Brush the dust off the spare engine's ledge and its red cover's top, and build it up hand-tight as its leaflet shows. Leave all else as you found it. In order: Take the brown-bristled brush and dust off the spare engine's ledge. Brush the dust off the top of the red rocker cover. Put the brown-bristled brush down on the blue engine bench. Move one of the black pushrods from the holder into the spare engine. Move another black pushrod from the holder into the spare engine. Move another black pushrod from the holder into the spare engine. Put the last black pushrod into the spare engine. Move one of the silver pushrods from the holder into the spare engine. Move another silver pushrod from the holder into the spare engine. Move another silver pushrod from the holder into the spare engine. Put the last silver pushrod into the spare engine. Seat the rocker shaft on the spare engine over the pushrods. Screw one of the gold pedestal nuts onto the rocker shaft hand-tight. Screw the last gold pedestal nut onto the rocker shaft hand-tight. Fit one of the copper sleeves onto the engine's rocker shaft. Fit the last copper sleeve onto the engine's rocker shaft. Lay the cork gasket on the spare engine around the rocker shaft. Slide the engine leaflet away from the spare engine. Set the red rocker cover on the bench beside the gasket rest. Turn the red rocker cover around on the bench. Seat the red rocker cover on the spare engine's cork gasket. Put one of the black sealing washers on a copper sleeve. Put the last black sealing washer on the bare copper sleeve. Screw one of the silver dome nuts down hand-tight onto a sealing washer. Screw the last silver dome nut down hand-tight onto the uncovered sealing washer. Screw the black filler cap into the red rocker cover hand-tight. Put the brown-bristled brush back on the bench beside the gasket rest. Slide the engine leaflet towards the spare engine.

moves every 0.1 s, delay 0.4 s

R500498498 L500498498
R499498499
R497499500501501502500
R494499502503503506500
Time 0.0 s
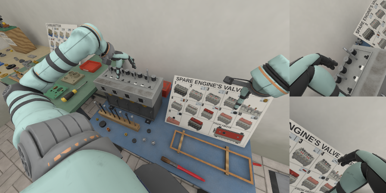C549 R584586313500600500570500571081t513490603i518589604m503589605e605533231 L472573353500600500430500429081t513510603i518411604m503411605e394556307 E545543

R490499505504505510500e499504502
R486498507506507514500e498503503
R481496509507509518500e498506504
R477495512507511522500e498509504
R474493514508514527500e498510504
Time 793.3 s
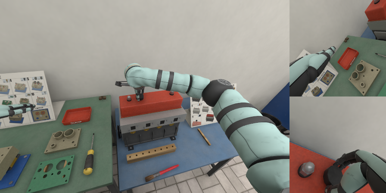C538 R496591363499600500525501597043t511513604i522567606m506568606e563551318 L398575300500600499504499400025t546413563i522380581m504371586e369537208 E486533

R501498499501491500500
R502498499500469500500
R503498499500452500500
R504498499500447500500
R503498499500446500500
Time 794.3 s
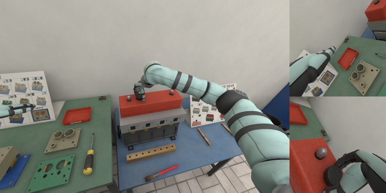C538 R496591363502600500437501578050t513508604i520571606m506571605e576559315 L398575300500600499504499400025t546413563i522380581m504371586e368537209 E486533

R500498498500457501500t500505500i500496500m500495500
R500498498500479501500t500504500i500495500m499500500
R501498499500505500500t500499500i500499500m500499500
R502498499500532499500t500507499i500497499m500497499
R502499499500549499500t501515498i499494499m500492499
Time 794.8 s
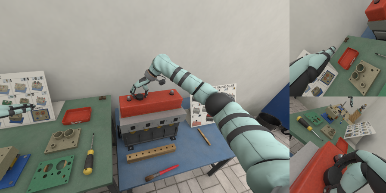C538 R497591363500600500401500487043t513512605i520567606m506568605e569562316 L398575300500600499504499400025t546413563i522380581m504371586e369537209 E486533

R502499499501554500500t502521496i499490499m499490498
R502499499501554501500e518491497
R501498500501554501500t506519496i498489498m499486497
R501498501501555501500t510518496m499486496
R504499502501556501500t511516497i497492498m499488497
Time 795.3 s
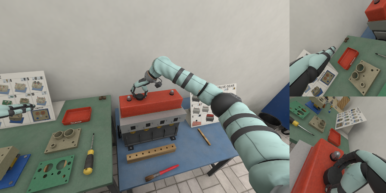C538 R496591363502600500404502529038t510515604i521565605m506567605e573562315 L398575300500600499504499400025t546413563i522380581m504371586e369537209 E486533

R504498501501555500500t512515497m499489497
R506498502501556499500t510513498i497495499m498489497
R508497501502546499500t506510498
R508496500502524499500t503509498
Rt502509498i497495499m498488497
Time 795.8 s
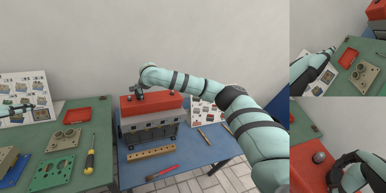C538 R496591363500600499475501597035t510517604i522562605m507568606e575555316 L398576300500600499504499400025t546413563i522380581m504371586e370537209 E486533

Rt502511498
Rt501517496i497491498m499489497
R502498498500500500500t500518496m499489497
Rt499518496
hold
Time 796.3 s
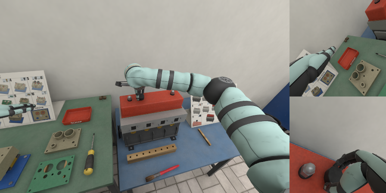C538 R497591363500600500526500597037t516516604i521564605m506566605e564548317 L399575299500600499504499400025t546413563i522380581m504371586e370537208 E486533

R503497498
Rt500511498i499494499m500493498
Rt500503500i500499500m500498500
Rt500499500i500501500m500501500
Rt500499500i500501500m500501500
Rt500498500i499502500m500501500
Rt500497500i499502500m500502500
